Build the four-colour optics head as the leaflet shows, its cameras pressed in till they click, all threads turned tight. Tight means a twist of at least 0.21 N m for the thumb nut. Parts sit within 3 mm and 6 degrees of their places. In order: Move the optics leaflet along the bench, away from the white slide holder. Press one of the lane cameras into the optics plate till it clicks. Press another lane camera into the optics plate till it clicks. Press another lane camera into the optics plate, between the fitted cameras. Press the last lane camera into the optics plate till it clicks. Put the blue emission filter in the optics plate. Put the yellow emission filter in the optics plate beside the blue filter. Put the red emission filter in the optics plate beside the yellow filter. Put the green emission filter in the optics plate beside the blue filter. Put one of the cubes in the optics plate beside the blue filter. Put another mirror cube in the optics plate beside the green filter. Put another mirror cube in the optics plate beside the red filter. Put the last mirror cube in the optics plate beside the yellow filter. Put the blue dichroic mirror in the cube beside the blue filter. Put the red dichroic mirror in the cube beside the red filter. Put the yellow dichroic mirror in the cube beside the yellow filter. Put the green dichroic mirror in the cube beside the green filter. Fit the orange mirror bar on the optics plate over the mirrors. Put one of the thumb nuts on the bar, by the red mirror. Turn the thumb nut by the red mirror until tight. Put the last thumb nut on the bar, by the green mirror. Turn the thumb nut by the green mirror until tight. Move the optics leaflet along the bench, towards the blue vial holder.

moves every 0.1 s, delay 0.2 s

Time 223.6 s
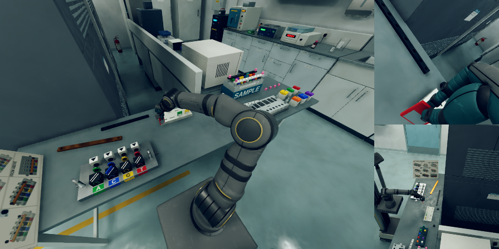C546 R463616369496600505430493571000t513532605i515544606m505537555e544556298

R474498433498483499500
R474499433499483500500
R473500434499483500500
R474502436499484499500
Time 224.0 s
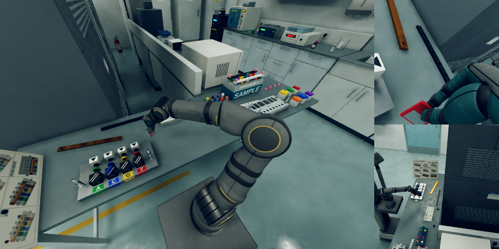C546 R454615347496600503418495557000t513532605i515544606m505537555e547556295

R476505441498485499500t502509498
R482510455498488499500
R489513470499491500500
R495511485
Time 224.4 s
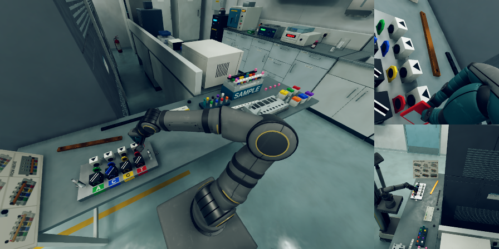C546 R445617324497600502408497540000t513532605i515544606m505537555e546555295

R498506494
hold
hold
hold
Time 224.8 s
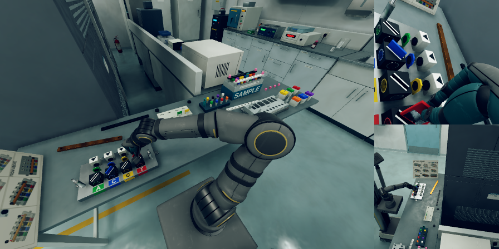C546 R444620320497600502407496536000t513533605i515544606m505537555e545555295

hold
Rt503509497i500491497
R500500502
hold
hold
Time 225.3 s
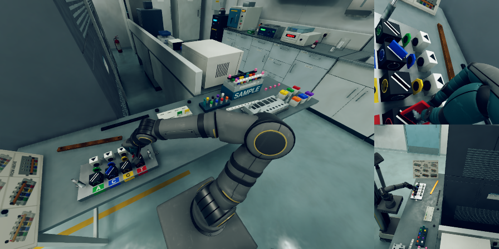C546 R444619320497600501407496536000t513532605i514544606m505537555e545555295

hold
hold
R501500500500499500500
R501501499501496500500
